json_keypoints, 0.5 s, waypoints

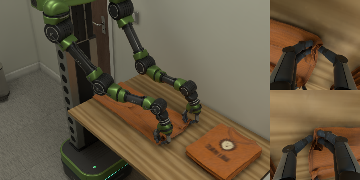R 674 -12 809, -19 -2 -98, -98 -10 19, 10, tips 0 -13 144, 12 14 146, -12 14 146. L 672 236 809, -19 -4 -98, 96 22 -19, 10, tips 0 14 144, 12 -13 146, -12 -13 146. Base. Camera 1552 -1032 2109, -60 56 -58, 68 73 0
{"right": {"points": [696.1, -9.5, 926.8, 688.4, -10.5, 806.2, 659.1, -13.6, 811.8], "thumb": [0.0, -13.4, 144.2], "index": [11.5, 13.8, 146.0], "middle": [-11.5, 13.6, 145.7]}, "left": {"points": [694.1, 241.0, 927.1, 685.9, 239.2, 806.5, 657.6, 232.8, 812.1], "thumb": [0.0, 13.7, 144.2], "index": [11.5, -13.1, 145.6], "middle": [-11.5, -13.0, 145.6]}, "base": [0.0, 0.0, 0.000]}

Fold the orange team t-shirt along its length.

{"right": {"points": [698.6, -10.7, 932.1, 714.7, -9.4, 810.1, 660.6, -15.1, 815.1], "thumb": [0.0, -26.0, 145.3], "index": [11.5, 25.7, 146.5], "middle": [-11.5, 25.6, 146.3]}, "left": {"points": [696.9, 239.9, 932.5, 712.2, 243.4, 810.4, 658.7, 231.3, 815.7], "thumb": [0.0, 26.8, 145.6], "index": [11.5, -25.7, 146.7], "middle": [-11.5, -25.6, 146.7]}, "base": [0.3, 0.1, 0.000]}
